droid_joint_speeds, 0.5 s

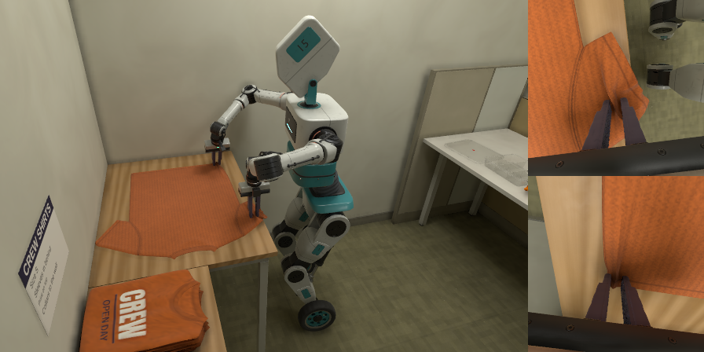R joints 87 51 -108 100 -111 84 -44, 465 -352 797, 5 -34 -94, 99 14 0, 19. L joints 98 35 -123 127 -102 63 10, 321 136 794, 0 -1 -100, -99 -14 0, 18. Torso joints 337. Base. Camera 496 1398 1771, -14 -84 -52, -99 16 2

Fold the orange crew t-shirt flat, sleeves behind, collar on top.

[0.00, -0.02, 0.00, -0.04, -0.01, -0.01, -0.01, 0.95, 0.02, -0.03, -0.02, -0.05, 0.03, -0.02, -0.04, 0.94, 0.001, 0.000, 0.000, 0.000]
